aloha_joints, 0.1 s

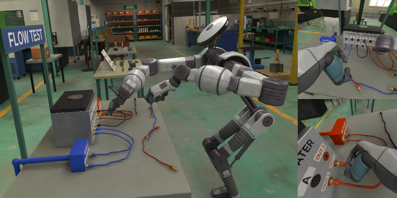R joints 123 7 -100 76 -126 95 2, 915 81 45, 64 19 -74, -6 -96 -29, 0, tips 25 46 134, 29 66 136, 9 56 79. L joints 143 95 -100 134 -107 55 -101, 607 350 201, 20 -52 -83, -93 -37 1, 10, tips 24 -37 133, 26 -79 135, 9 -54 93. Torso joints 315. Base. Camera 756 1872 667, -7 -96 -28, -99 9 -5
[2.500, 1.652, -1.738, 2.338, -1.869, 0.954, -1.762, 0.08, 0.024, -0.037, 0.133, 0.026, -0.079, 0.135, 0.009, -0.054, 0.093, 2.153, 0.127, -1.738, 1.325, -2.196, 1.662, 0.039, 0.00, 0.025, 0.046, 0.134, 0.029, 0.066, 0.136, 0.009, 0.056, 0.079, 0.315, 0.000, 0.000, 0.000]

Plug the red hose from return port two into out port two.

[2.500, 1.651, -1.738, 2.337, -1.870, 0.954, -1.762, 0.09, 0.024, -0.036, 0.134, 0.026, -0.080, 0.135, 0.009, -0.054, 0.092, 2.152, 0.120, -1.737, 1.303, -2.195, 1.654, 0.026, 0.00, 0.026, 0.063, 0.125, 0.031, 0.050, 0.126, 0.009, 0.056, 0.078, 0.315, 0.000, 0.000, 0.000]
